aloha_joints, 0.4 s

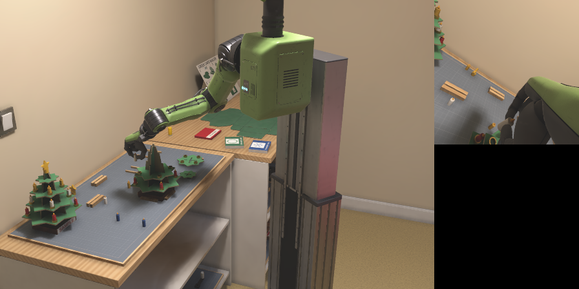R joints -18 46 117 -91 79, 350 -457 192, -6 -15 -99, 45 -89 10, 1, tips 17 34 106, 19 57 108, 7 45 64, -11 43 57. Torso joints 880. Base. Camera 904 1184 949, -45 -81 -38, -87 49 -1
[-0.310, 0.808, 2.038, -1.593, 1.385, 0.02, 0.017, 0.034, 0.106, 0.019, 0.057, 0.108, 0.007, 0.045, 0.064, -0.011, 0.043, 0.057, 0.880, 0.000, 0.000, 0.000]

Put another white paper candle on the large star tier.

[-0.314, 0.778, 1.921, -1.556, 1.468, 0.00, 0.017, 0.036, 0.105, 0.019, 0.052, 0.105, 0.007, 0.044, 0.064, -0.011, 0.043, 0.057, 0.880, 0.000, 0.000, 0.000]
